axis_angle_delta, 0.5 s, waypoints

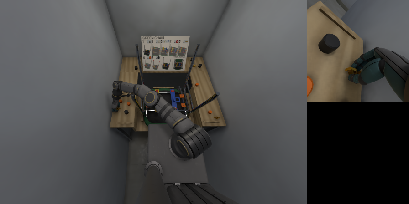R 346 450 154, 5 11 -99, -92 39 0, 14, tips 13 24 105, 20 51 106, 6 51 106. Base. Head 0 62. Camera 4 160 913, 47 0 -88, 0 -100 0

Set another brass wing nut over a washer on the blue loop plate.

position: 0.5 -0.6 1.8; rotation: -0.06 -0.03 -1.00 2.1; gripper: 0.0; thumb: 0.2 1.8 -0.5; index: -0.1 -0.7 -0.3; middle: -0.1 -0.9 -0.4
base: 0.0 0.0 0.0
